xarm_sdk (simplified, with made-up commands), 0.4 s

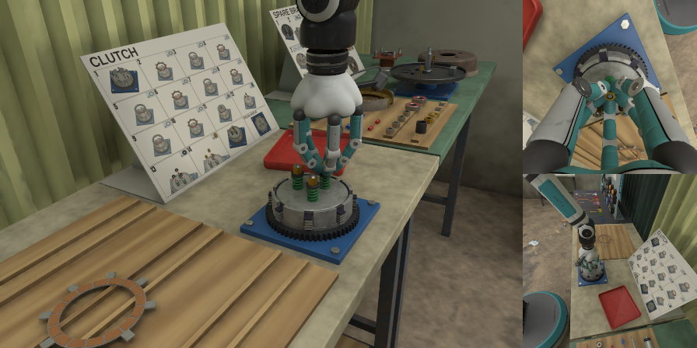R 555 -40 101, 0 0 -100, 1 100 0, 9, tips 0 -13 147, 13 -4 146, 7 11 147, -7 10 146, -12 -4 146. Camera 331 532 398, 46 -76 -45, -87 -49 -6
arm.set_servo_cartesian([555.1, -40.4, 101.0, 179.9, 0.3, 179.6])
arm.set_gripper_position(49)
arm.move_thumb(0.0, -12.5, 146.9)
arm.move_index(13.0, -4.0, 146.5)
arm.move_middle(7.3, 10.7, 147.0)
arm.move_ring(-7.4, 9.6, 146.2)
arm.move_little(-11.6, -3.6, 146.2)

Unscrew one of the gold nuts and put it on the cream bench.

arm.set_servo_cartesian([553.1, -40.9, 103.3, 180.1, -0.1, 230.0])
arm.set_gripper_position(0)
arm.move_thumb(0.0, 0.5, 139.1)
arm.move_index(-6.6, 1.7, 133.7)
arm.move_middle(-0.3, -8.7, 135.0)
arm.move_ring(2.9, -3.9, 135.8)
arm.move_little(4.9, 1.4, 135.7)
